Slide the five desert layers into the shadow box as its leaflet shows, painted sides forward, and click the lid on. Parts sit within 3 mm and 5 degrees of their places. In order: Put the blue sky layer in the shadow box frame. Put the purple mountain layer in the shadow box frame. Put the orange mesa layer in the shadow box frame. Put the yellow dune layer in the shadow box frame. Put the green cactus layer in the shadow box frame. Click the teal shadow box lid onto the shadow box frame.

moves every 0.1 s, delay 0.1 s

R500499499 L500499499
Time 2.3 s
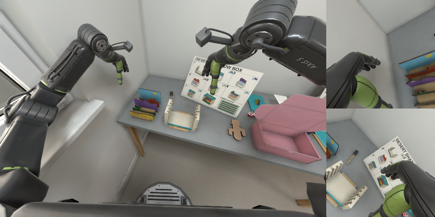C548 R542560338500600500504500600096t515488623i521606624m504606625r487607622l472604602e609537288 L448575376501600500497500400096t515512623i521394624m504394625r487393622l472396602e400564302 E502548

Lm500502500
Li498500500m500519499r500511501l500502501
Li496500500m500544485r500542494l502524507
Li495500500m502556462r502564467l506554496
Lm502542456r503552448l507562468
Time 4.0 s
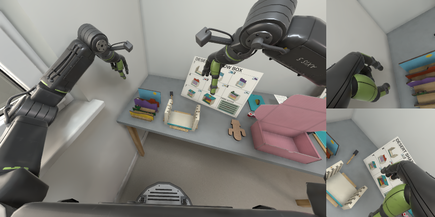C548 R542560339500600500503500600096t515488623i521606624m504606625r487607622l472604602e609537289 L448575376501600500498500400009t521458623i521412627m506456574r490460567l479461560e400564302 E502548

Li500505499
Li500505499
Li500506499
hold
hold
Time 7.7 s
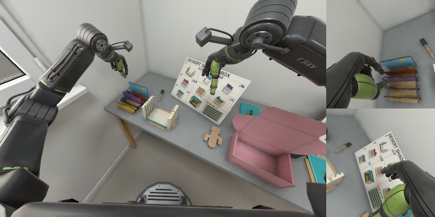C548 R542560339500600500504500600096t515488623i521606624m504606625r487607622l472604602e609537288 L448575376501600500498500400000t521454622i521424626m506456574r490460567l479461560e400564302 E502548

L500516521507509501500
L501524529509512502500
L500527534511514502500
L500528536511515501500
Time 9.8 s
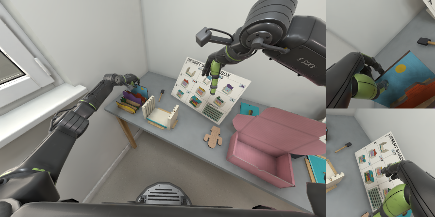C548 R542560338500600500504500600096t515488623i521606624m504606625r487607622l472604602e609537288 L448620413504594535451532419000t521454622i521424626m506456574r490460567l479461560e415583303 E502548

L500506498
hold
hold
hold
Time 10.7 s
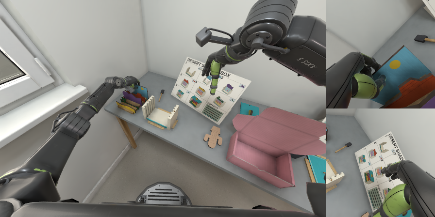C548 R542560338500600500503500600096t515488623i521606624m504606625r487607622l472604602e609537288 L448624412504594535451532419000t522443616i521426626m506456574r490460567l479461560e416585303 E502548

Lt501493497
Li500503500
hold
Lt500496499
Lt500498500
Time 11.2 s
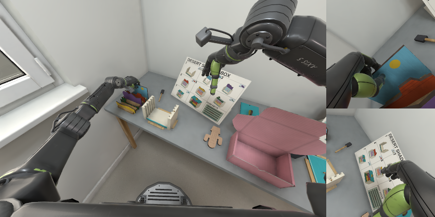C548 R542560338500600500503500600096t515488623i521606624m504606625r487607622l472604602e609537288 L448623412504594535451532419000t523441616i522425626m506456574r490460567l479461560e416585303 E502548

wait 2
L500486499
L500473499
L500460499e491482504
L501453498
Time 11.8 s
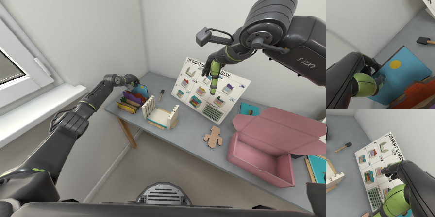C548 R542560338500600499504501600096t515488623i521606624m504606625r487607622l472604602e609537288 L448618413504594535451532419000t523442617i522426626m506456574r490460567l479461560e414583303 E502548

L500447499
L502448497
L510452490
L520460482500500501500
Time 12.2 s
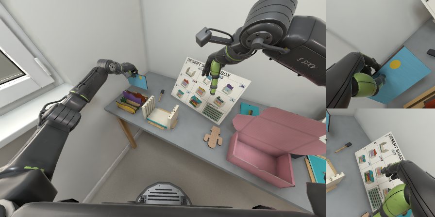C548 R542560338500600500503500600096t515488623i521606624m504606625r487607622l472604602e609537288 L448598412504594535451533419000t523442618i522426626m506456574r490460567l479461560e411574305 E502548

L529474474
L534489467500500501500
L538497464
L538499465500501501500
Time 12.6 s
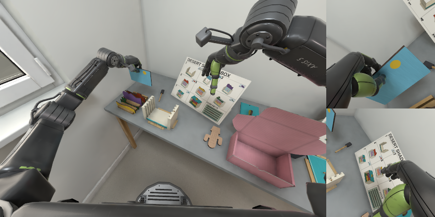C548 R542560338500600500503500600096t515488623i521606624m504606625r487607622l472604602e609537288 L460586402503594535451532419000t523442618i522426626m506456574r490460567l479461560e408572304 E502548

L538499465
L539500464e506504502
L539499464500500501500e509502504
L538499465e514505505
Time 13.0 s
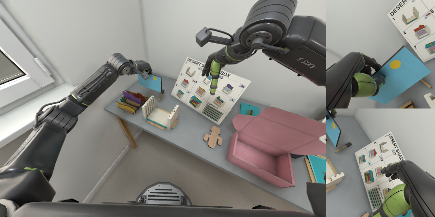C548 R542560338500600499504501600096t515488623i521606624m504606625r487607622l472604602e609537288 L476587387502593535450532419000t523442618i522426626m506456574r490460567l479461560e408576303 E502548

L536499466500501501500
L533499468
L527499474
L520499481499500501500
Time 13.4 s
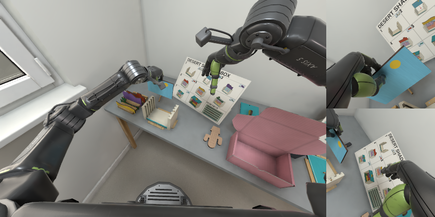C548 R542560339500600500503500600096t515488623i521606624m504606625r487607622l472604602e609537289 L492587373500593536449531420000t523442618i522426626m506456574r490460567l479461560e414578305 E502548

L510499489
L503498496500500500500
hold
hold
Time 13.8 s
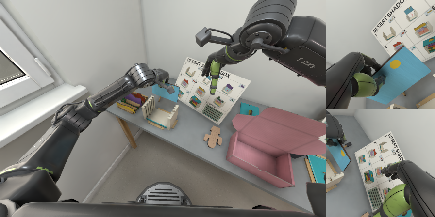C548 R542560339499600500503500600096t515488623i521606624m504606625r487607622l472604602e609537289 L497587368499594535449530419000t523442618i522426626m506456574r490460567l479461560e418579307 E502548

hold
hold
L498503498
L497508497500500501500
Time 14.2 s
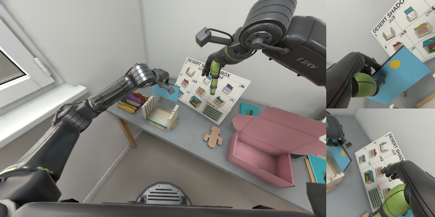C548 R542560339499600500503500600096t515488623i521606624m504606625r487607622l472604602e609537289 L497587368499594535449530419000t523442618i522426626m506456574r490460567l479461560e418579307 E502548

L497511497500501502500
L497510497500501502500
L498509498
L499507499
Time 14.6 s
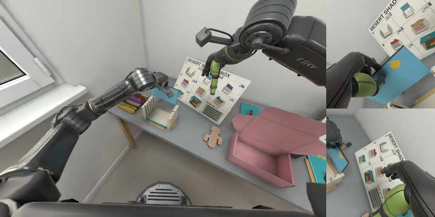C548 R542560339499600500503500600096t515488623i521606624m504606625r487607622l472604602e609537289 L496591367498594535448529420000t523442618i522426626m506456574r490460567l479461560e417581305 E502548

L499505499
L500504499
L501503498
L501502498
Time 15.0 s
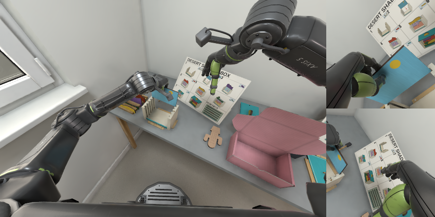C548 R542560339499600500504500600096t515488623i521606624m504606625r487607622l472604602e609537289 L496594367497594535447529420000t523442618i522426626m506456574r490460567l479461560e417582305 E502548

L499503499499500498500
L497505500498500497500
L496506500498500497500
L497505500
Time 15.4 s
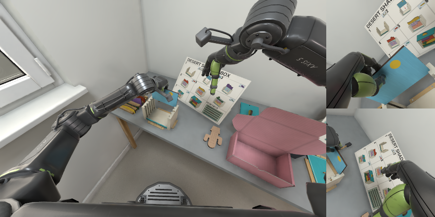C548 R542560339499600500504500600096t515488623i521606624m504606625r487607622l472604602e609537289 L496597367499594533448528419000t523442618i522426626m506456574r490460567l479461560e416584304 E502548

L498503499
hold
L500499499
hold
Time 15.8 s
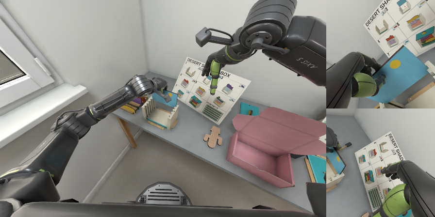C548 R542560339499600500504500600096t515488623i521606624m504606625r487607622l472604602e609537289 L496599367501595533448528419000t523442618i522426626m506456574r490460567l479461560e415585303 E502548

L500500499
L500508499500500499500
L500518499
L499528499e498511493
L499534499
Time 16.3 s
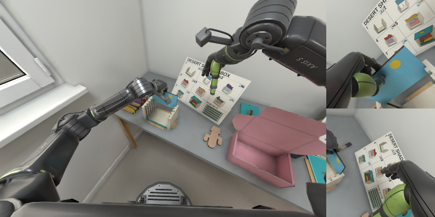C548 R542560339499600500503500600096t515488623i521606624m504606625r487607622l472604602e609537289 L496603367501595532449528419000t523442618i522426626m506456574r490460567l479461560e415587302 E502548

L499535499500500500500
L500532498
L500523498
L500514498
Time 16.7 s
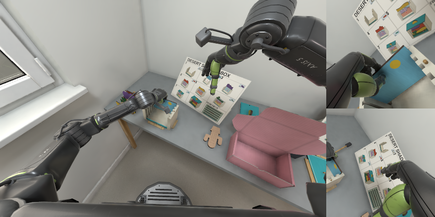C548 R542560339499600500503500600096t515488623i521606624m504606625r487607622l472604602e609537289 L496618368501595532449528419000t523442618i522426626m506456574r490460567l479461560e415593298 E502548

L500508499
L500505499
hold
hold
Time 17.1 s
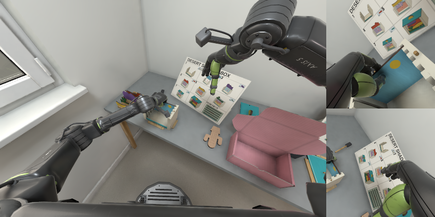C548 R542560339500600500503500600096t515488623i521606624m504606625r487607622l472604602e609537289 L496623368501595532449528419000t523442618i522426626m506456574r490460567l479461560e415595296 E502548

Lt501507503i499497499
Lt502513506i498497499
Lt503516506i498497499
L499500499t501507503i499498499
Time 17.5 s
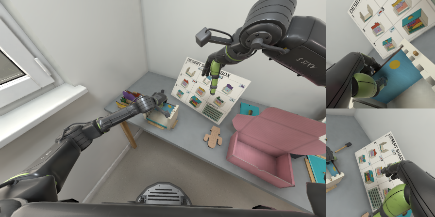C548 R542560339499600500504500600096t515488623i521606624m504606625r487607622l472604602e609537289 L496623367501595532449528419000t524450621i520424626m506456574r490460567l479461560e415596296 E502548

Lt498501500i501500500
L499499499t497499499
Lt497500499
Lt498501500
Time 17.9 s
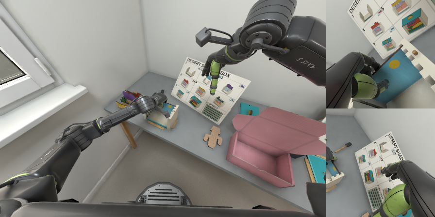C548 R542560339499600500504500600096t515488623i521606624m504606625r487607622l472604602e609537289 L496623367501595532449528419000t522454622i521423625m506456574r490460567l479461560e415596296 E502548

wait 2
L500489499
L499478499t500501500
L497470498
L492469499e493484508
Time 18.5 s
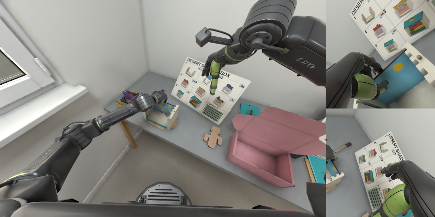C548 R542560339499600500503500600096t515488623i521606624m504606625r487607622l472604602e609537289 L496618367501595532449529419000t521455623i521423625m506456574r490460567l479461560e415594297 E502548

L478475506e484483503
L463485515e476487495
L456493520501499499500e473489491
L454498522
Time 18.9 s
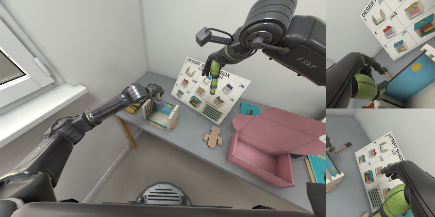C548 R542560339499600500503500600096t515488623i521606624m504606625r487607622l472604602e609537289 L487609370501595532449528419001t521456623i521423625m506456574r490460567l479461560e408588298 E502548

L454500522501500499500
L455499522501500499500
L455499522
L455499522501500499500
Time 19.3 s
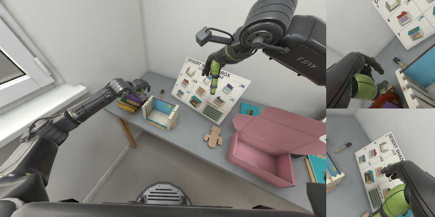C548 R542560339500600500503500600096t515488623i521606624m504606625r487607622l472604602e609537289 L468608380503594534450530419001t521456623i521423625m506456574r490460567l479461560e398583294 E502548

L455500522
L456502521501499499500
L461509519
L468518515
